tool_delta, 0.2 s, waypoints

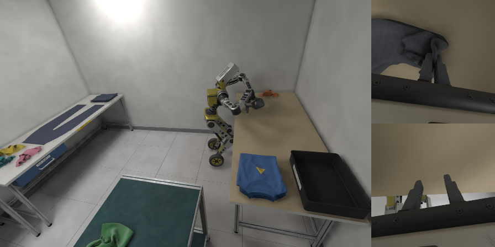R 546 982 1662, 0 100 0, -9 0 -100, 42. L 714 1089 1929, 24 97 11, -87 26 -42, 6. Base. Camera 1913, -7 54 84, 99 13 0

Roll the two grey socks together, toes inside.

L500500500500500500499 B500500500
